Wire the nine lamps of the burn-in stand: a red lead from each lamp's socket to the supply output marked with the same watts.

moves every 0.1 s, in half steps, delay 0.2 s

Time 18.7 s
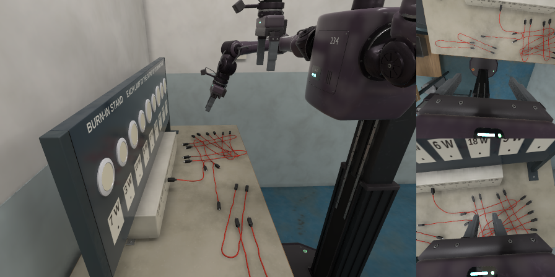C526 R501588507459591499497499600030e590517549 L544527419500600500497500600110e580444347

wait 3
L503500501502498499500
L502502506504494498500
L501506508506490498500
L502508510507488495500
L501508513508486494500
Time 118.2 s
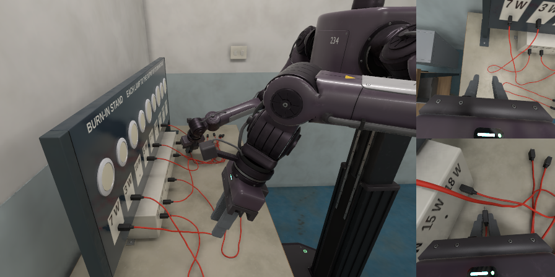C526 R478643508473584548587500548012e578576508 L505589329459591499497500600030e595522288

R565406527500456500500e605502532
R550414557500450500500e599510504
R528426582500448500500e574522469
R509440598502448499500e527526452
R489452609502448499500e474516470
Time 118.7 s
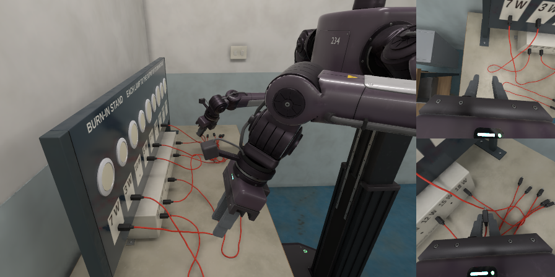C526 R492619517456584532560501580012e604578512 L506589329459591499497500600030e595522288

R469460608500450500500e434494508
R453468604499454498500
R437474598500458500500
R423480586500462500500
R415486571500468500500
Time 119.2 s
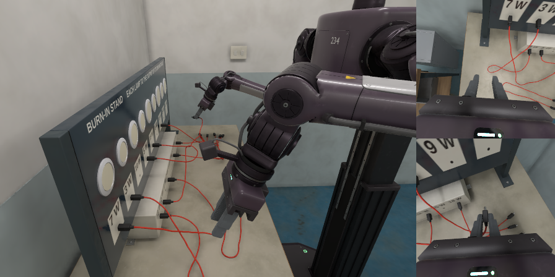C526 R481609546446584509518501598012e588574516 L505589329459591499497500600030e595522288

R411490551501476502500
R420494531503486501500
R435496516503494501500
R455496506503498501500
R475498502
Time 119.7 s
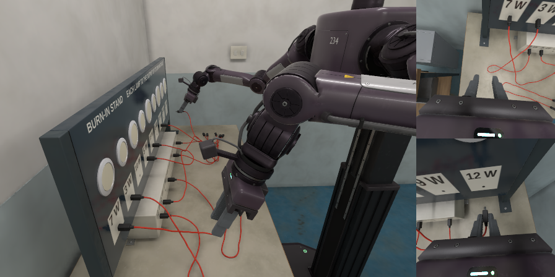C526 R457607559445584498497501600012e564556524 L505589329459591499497500600030e595522288

R488500498502500499500
hold
hold
hold
hold
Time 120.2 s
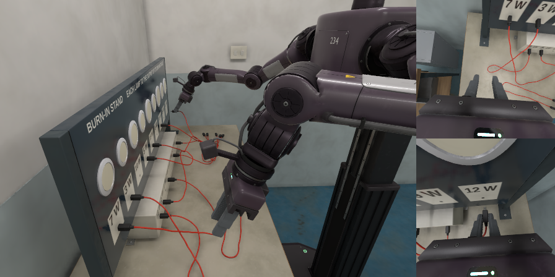C526 R455607559445584498497500600012e560553523 L506589329459591499497500600030e595522288

hold
hold
R503496497
hold
R504498498
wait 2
R494496496
R485496495
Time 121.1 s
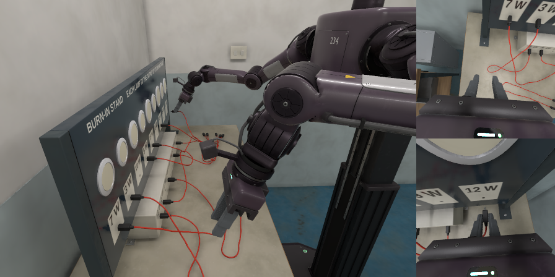C526 R455607558445584498497500600012e560554523 L506589329459591499497500600030e595522288

R479496496
R477498497
R477498497
R477496497
R477496497
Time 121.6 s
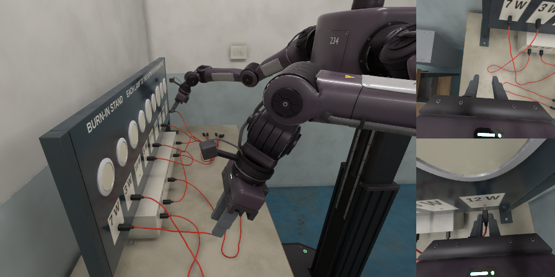C526 R448607558446584498497500600012e554548521 L506589329459591499497500600030e595522288

R475498497501500502500
R478498499
hold
R496498500
R504498500
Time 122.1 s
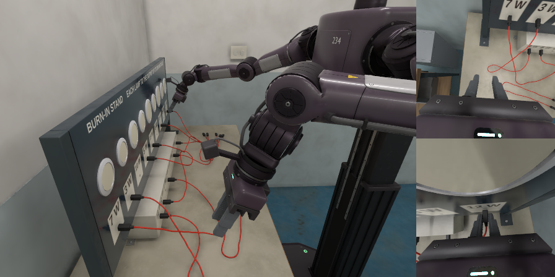C526 R447607558447585498497500600012e549543520 L506589329459591499497500600030e594522288

R506498500
hold
hold
hold
hold
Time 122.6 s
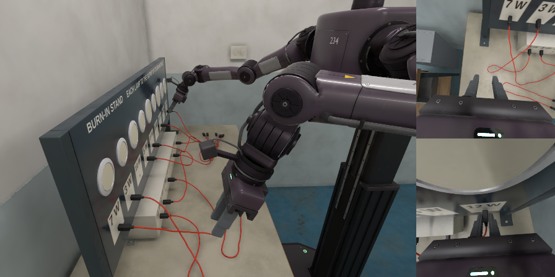C526 R447607558446584498497500600012e552546521 L506589329459591499497500600030e595522288

hold
hold
R506498498
hold
hold
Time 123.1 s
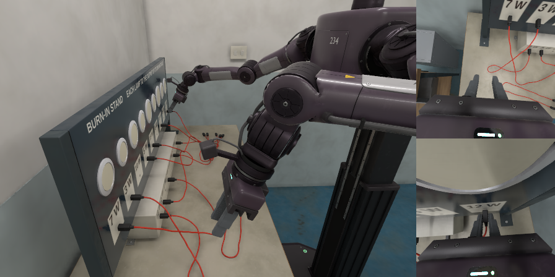C526 R447607558445584499497500600012e552547521 L505589329459591499497500600030e595522288

hold
R506496498500500500514
hold
hold
hold
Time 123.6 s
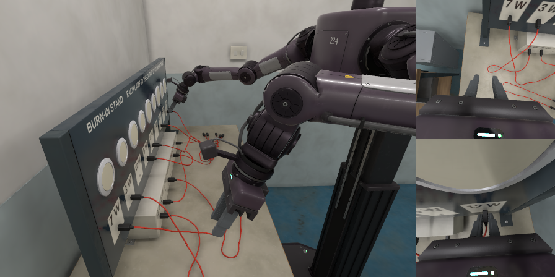C526 R447607558445584499497500600012e553547521 L505589329459591499497500600030e595522288

hold
hold
R506496498
R523486499500502500500
R545476503500508500500
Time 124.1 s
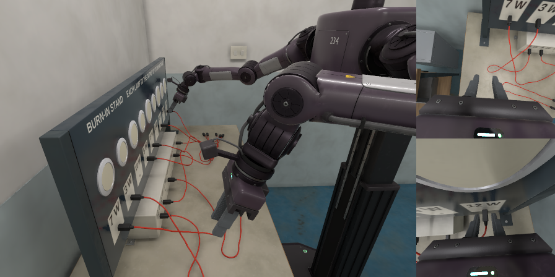C526 R447607558446584498497500600026e553547521 L506589329459591499497500600030e595522288

R570480507500520500500
R586486509500530500500
R595502514500542500500
R598530522498556501500
R595556525498564501500
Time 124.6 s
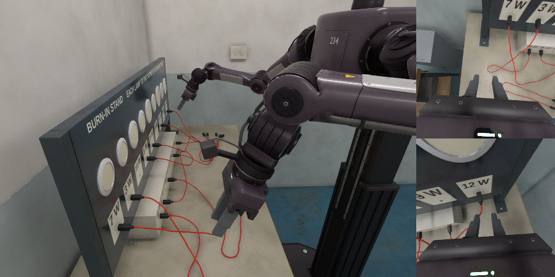C526 R468604561447584514526500597026e573562524 L506589329459591499497500600030e595522288

R586572529500568500500
R575584529500570500500
R564594528500568500500
R552594526500564500500
R536586519499558498500
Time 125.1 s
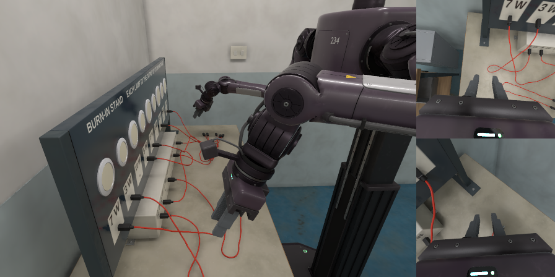C526 R488624568463584540574501567026e592573519 L506589329459591499497500600030e595522288

R522568512502544499500
R511546506502526499500
R508526503500512500500
R504512500
R502506499
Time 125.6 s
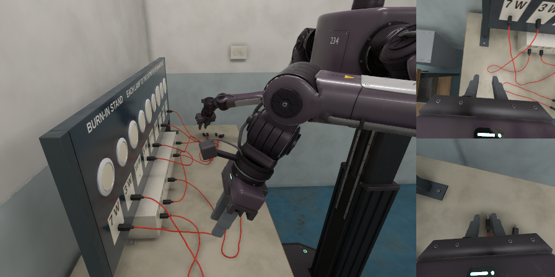C526 R493640571480584550593500537026e589574517 L505589329459591499497500600030e595522288

hold
hold
R502498499
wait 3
R500498500
hold
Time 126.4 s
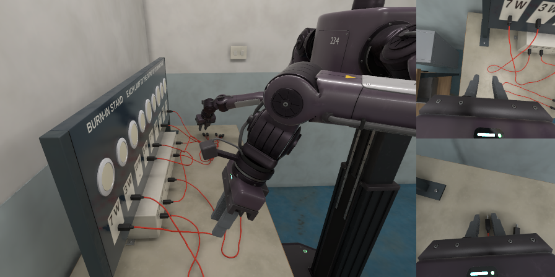C526 R493641571480584550593500537026e588574517 L506589329459591499497500600030e595522288

hold
hold
R499502509500502500500
R496504517502504499500
R494512522503506501500
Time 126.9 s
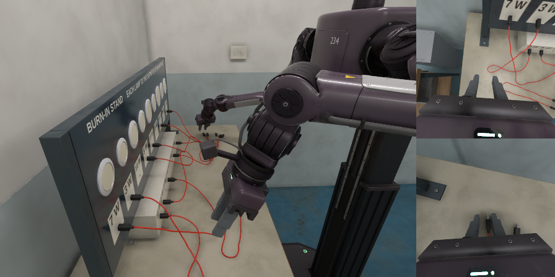C526 R492642573480584550593500536026e587574517 L506589329459591499497500600030e595522288

R495520524501506502500
R499522513
R504520498500502500500
R508516484
R511510474
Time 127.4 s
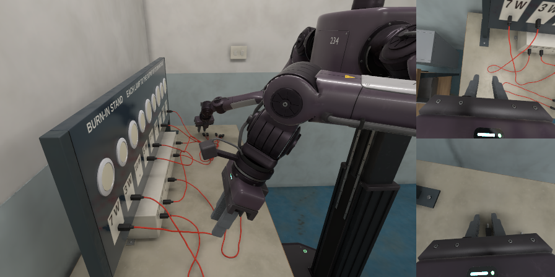C526 R492648576482584552594500533026e582572517 L505589329459591499497500600030e595522288

R513504469
R513502469
R511502474
R509500481
R506498489
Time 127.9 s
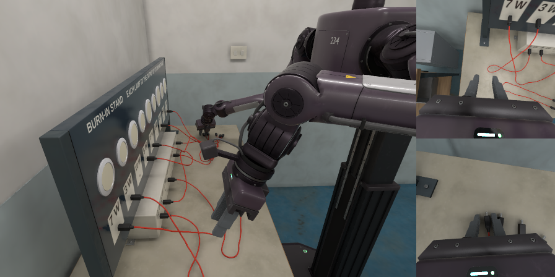C526 R494649568482584552594500533026e587575515 L506589329459591499497500600030e595522288

R504500494
hold
R502498499
hold
hold
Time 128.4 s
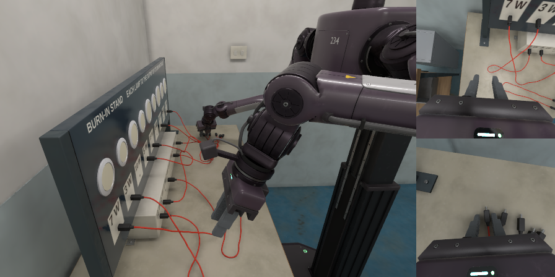C526 R495649567482584552594499533026e588575515 L506589329459591499497500600030e595522288

R502498499500500500474
hold
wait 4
R502494499
R503470497501496502500
R506442489501488502500
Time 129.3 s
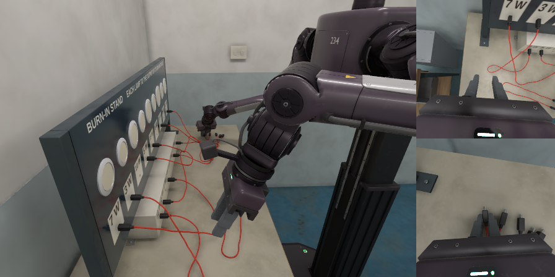C526 R495649567482584552594500533012e588575515 L506589329459591499497500600030e595522288

R508414466500474500500e550500510
R508398440499462498500e555506501
R502402417499450498500e548514484
R492418397500442500500
R480436385500438500500
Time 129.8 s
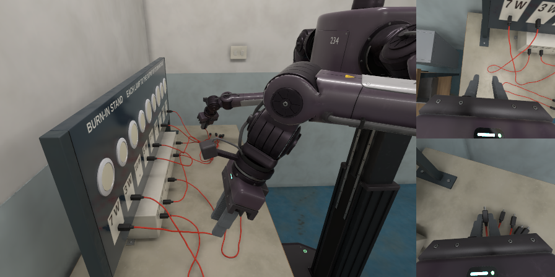C526 R496629557470584546584500554012e602577515 L506589329459591499497500600030e595522288

R473454379499436498500
R461476375499434498500
R451494378498436501500e464508481
R442518383498440501500
R437540396498444501500
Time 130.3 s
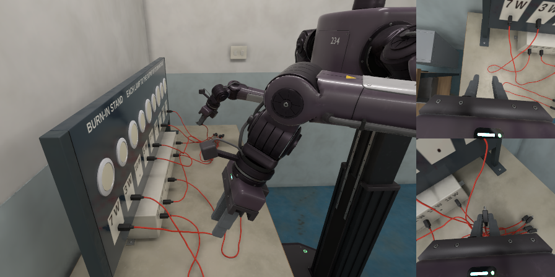C526 R488616525450584522539499592012e600582506 L506589329459591499497500600030e595522288

R441562421498456501500
R450574447498470501500
R469572472500484500500
R483558490500494500500
R494540496
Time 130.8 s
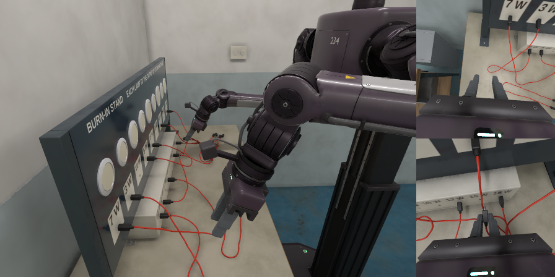C526 R472632503446584500499499600012e589580508 L505589329459591499497500600030e595522288

R500524500
hold
R500502500
hold
hold
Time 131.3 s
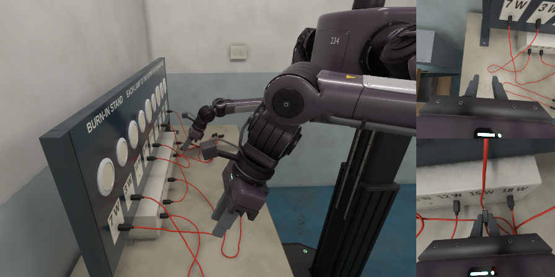C526 R471638503446584499498500600012e588580507 L506589329459591499497500600030e595522288

R503500501
R503500501499500498500
R502500499499498487500
R498500496499498477500
R492500497501498482500
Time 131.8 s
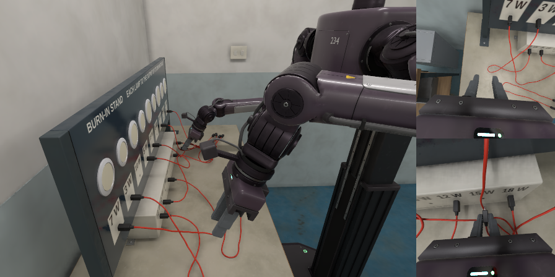C526 R471639502451587499497500600012e586580507 L506589329459591499497500600030e595522288

R486500497
R482498499499500498500
R478496500
R477498501
R476500499
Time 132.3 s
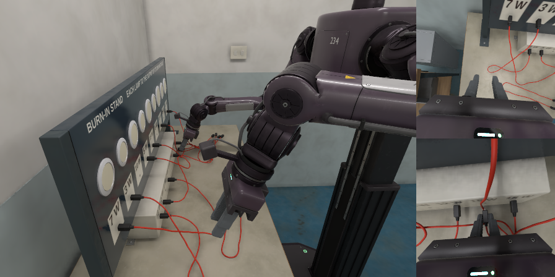C526 R465639502457590498497500600012e576578504 L506589329459591499497500600030e595522288

R474500500
R472502501
R474502500
R483500501
R492500501
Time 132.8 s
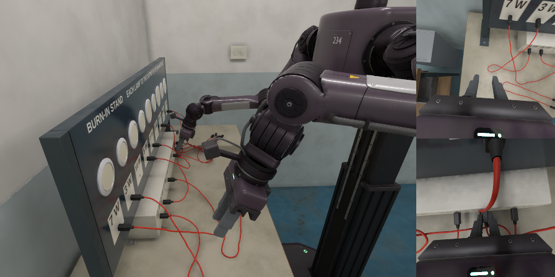C526 R463639502458591499497500600012e571576503 L506589329459591499497500600030e594522288

R501500502
R503500501
hold
hold
hold
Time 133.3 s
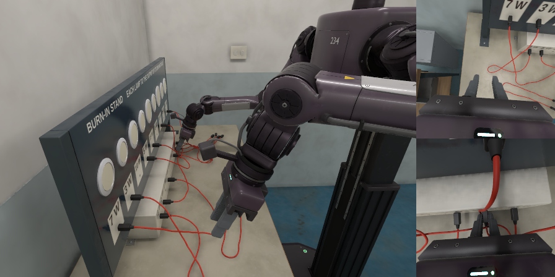C526 R463639502457590499497500600012e573577503 L505589329459591499497500600030e595522288

R500498500501500502514
hold
hold
hold
hold
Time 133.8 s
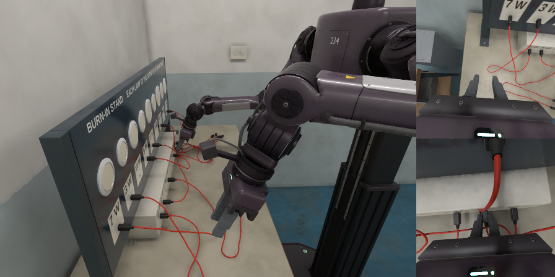C526 R463639502457590499497499600012e573577504 L506589329459591499497500600030e595522288

hold
R507496501
R525480503498502501500
R546460507498508501500
R568438523500522500500
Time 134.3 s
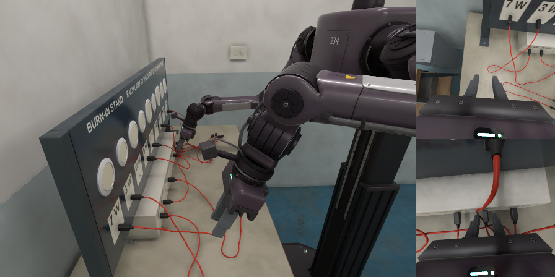C526 R466636502456590499498500600026e576578504 L505589329459591499497500600030e595522288

R583426543501536502500
R585436573502552504500
R580454597502564504500
R567480613502568504500
R556502624502570506500
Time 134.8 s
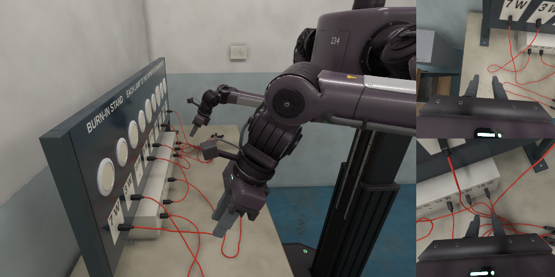C526 R485621517457589517536500593026e594583502 L506589329459591499497500600030e595522288

R549518627504572505500
R542530626504572505500
R534544622506574504500
R529554616505572502500
R522556593505564502500
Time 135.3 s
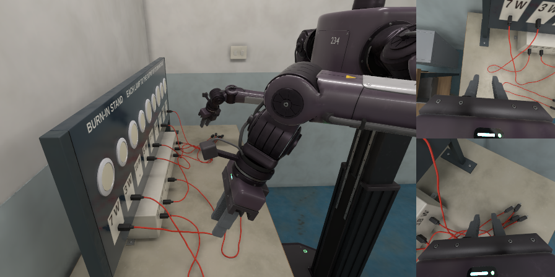C526 R498627550474586544586500550026e600578512 L506589329459591499497500600030e595522288

R515552567505552502500
R510540539504534500500
R506528515504518500500
R503516503503508501500
R503506501500504500500
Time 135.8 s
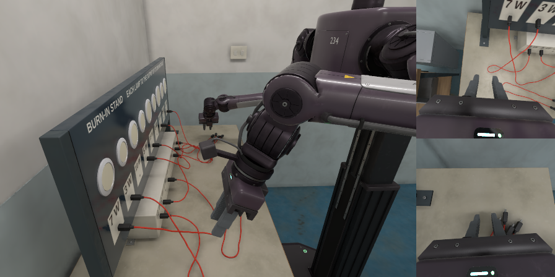C526 R501640566494584554599500510026e591575516 L505589329459591499497500600030e595522288

R502502499
hold
hold
hold
R505498496500508500500
R509498490501518502500
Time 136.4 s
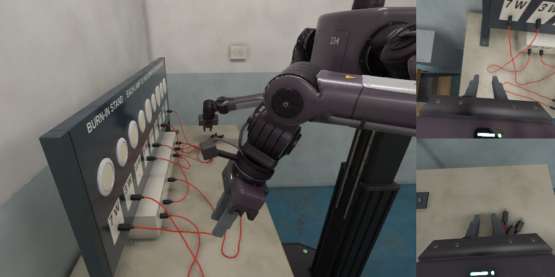C526 R501641566495584554600500509026e590575516 L506589329459591499497500600030e595522288

R513498484500530500500
R516498482500540500500
R518500481500542500500
R518502481500540500500
R516506487500534500500
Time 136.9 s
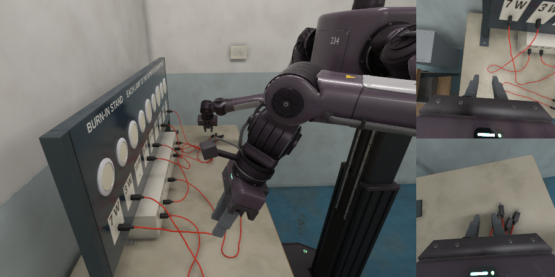C526 R504641562511584553598500480026e585575514 L506589329459591499497500600030e595522288

R515512494500526500500
R513520499500516500500
R509524505500508500500
R507524506
R503520503
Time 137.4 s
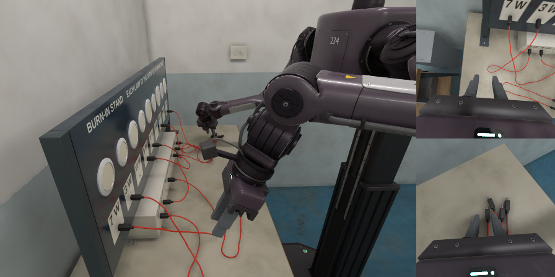C526 R507645561522584550592500460026e580575511 L506589329459591499497500600030e595522288

R503514501
R503506501
R503502501
hold
hold
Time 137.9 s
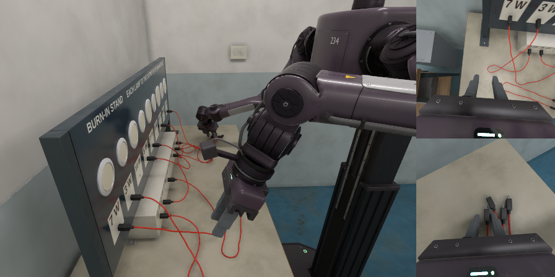C526 R507649562522584550591500459026e579575511 L506589329459591499497500600030e595522288

R502498499500500500474
hold
hold
hold
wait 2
R503496501
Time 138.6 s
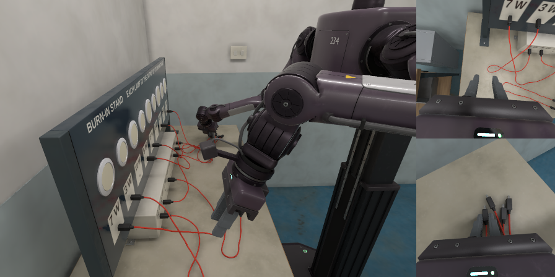C526 R507649562522584550591500459012e578575511 L506589329459591499497500600030e595522288

R502486499500496500500
R499470498500488500500
R490448491500472500500
R480428483500454500500
R471422473500440500500
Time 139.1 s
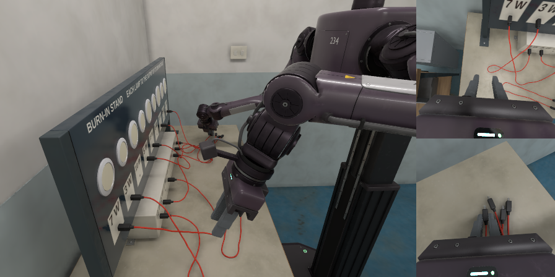C526 R506642561516584552595500470012e583576513 L505589329459591499497500600030e595522288

R463424468500434500500
R455430465500434500500e527498508
R450434463500434500500
R447438462500434500500
R446440460500434500500
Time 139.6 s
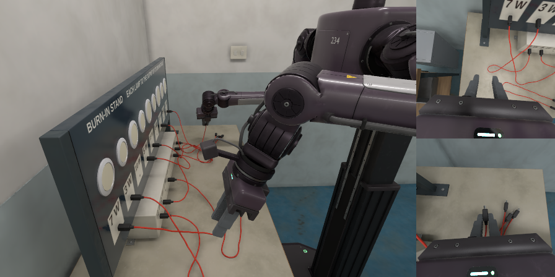C526 R493621551480584551593500536012e594576515 L506589329459591499497500600030e595522288

R444444459500432500500
R440448460500432500500
R438456461498434501500
R438462461498434501500
R434474462500434500500e430486488
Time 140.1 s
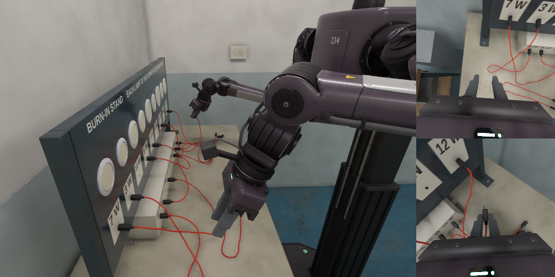C526 R478608541456584532558500582012e587580507 L506589329459591499497500600030e595522288

R433484465500434500500e427472507
R437496474500442500500
R444506480498452501500
R457510490500468500500
R472508496500484500500
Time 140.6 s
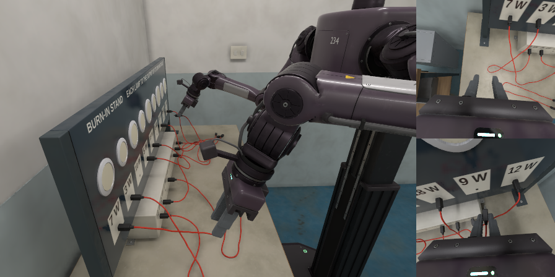C526 R460605532446584503505500600012e569573507 L505589329459591499497500600030e595522288

R487504499500494500500
R493500499
hold
hold
hold
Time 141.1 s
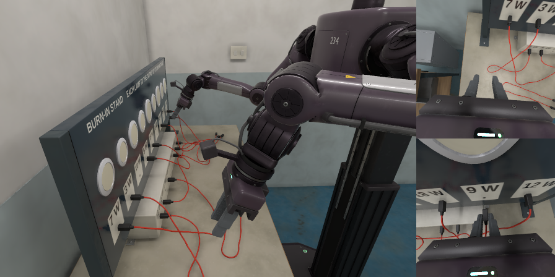C526 R455607531446584498496500600012e565570509 L506589329459591499497500600030e595522288

R494500500
R485502500501502502500
R480500500
R480498500
R478496499
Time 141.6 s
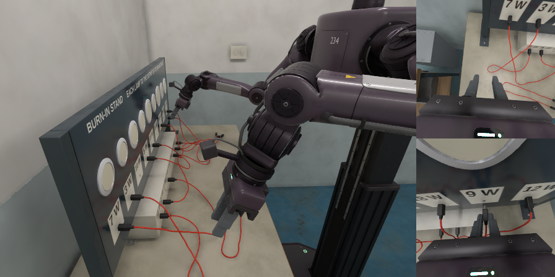C526 R452608532445584499497499600012e563568509 L506589329459591499497500600030e595522288

R476496499
R474498500
R472498501
R477500501
hold
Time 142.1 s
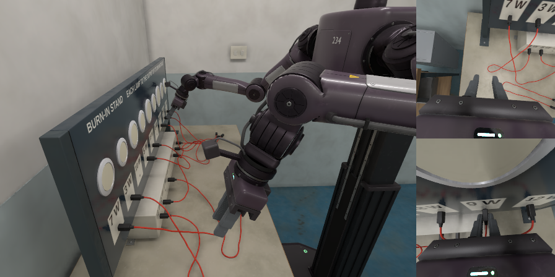C526 R448607531447585499497499600012e558564509 L506589329459591499497500600030e595522288

R492500501
R501500502
hold
R500500500
hold
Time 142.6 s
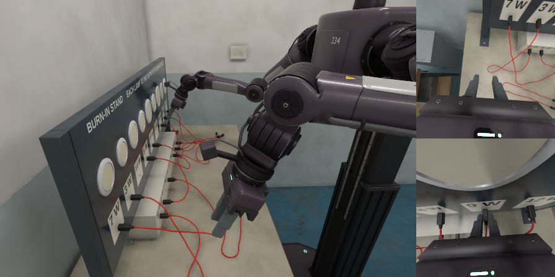C526 R448607531446584499497499600012e560566509 L505589329459591499497500600030e594522288

hold
R503498501500500500500
hold
hold
hold
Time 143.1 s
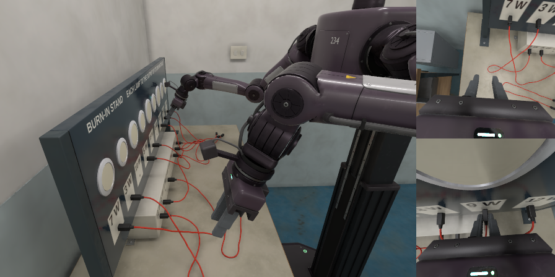C526 R448607531446584499497499600012e560566509 L505589329459591499497500600030e595522288

hold
hold
hold
hold
R504498500500500500514
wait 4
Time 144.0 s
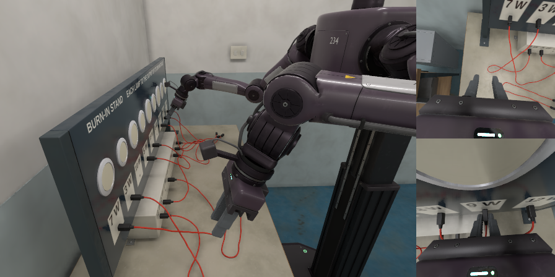C526 R448607531446584499497499600026e560566509 L505589329459591499497500600030e595522288

R511492500498502501500
R529482501499506503500
R560478508499518503500
R591480520500536500500
R607492533499550498500
